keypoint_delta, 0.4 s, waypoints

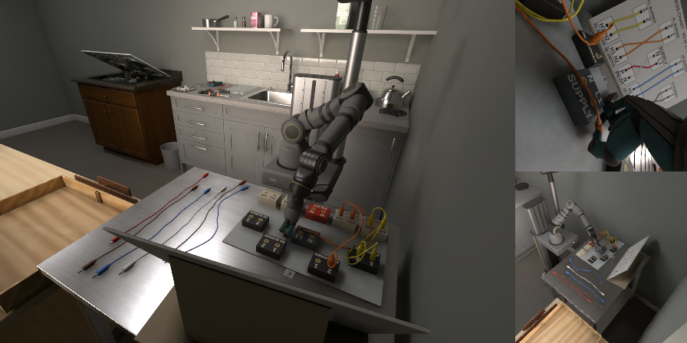R 84 508 556, -28 95 10, -34 0 -94, 1, tips 15 28 90, 17 48 92, 5 36 56. Base. Camera 621, 1 49 87, 100 -1 0

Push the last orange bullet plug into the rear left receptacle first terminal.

R500487500499500497502500505t501508496i500491495m500501497
